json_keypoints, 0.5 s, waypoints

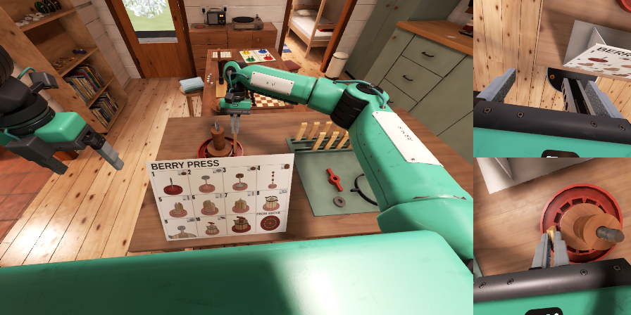R 611 -35 178, -34 5 -94, 13 99 1, 7. L 349 299 336, 0 -1 -100, 1 -100 1, 110. Base. Camera 130 -4 617, 61 -5 -79, -8 -100 0
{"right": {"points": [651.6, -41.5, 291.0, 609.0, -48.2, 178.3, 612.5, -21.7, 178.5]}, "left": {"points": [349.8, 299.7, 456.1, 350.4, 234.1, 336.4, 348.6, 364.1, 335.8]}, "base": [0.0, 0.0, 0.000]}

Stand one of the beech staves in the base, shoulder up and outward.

{"right": {"points": [653.6, -36.7, 280.9, 611.4, -40.4, 168.1, 614.1, -20.1, 168.4]}, "left": {"points": [349.8, 299.7, 456.0, 350.4, 234.3, 336.3, 348.6, 364.2, 335.8]}}
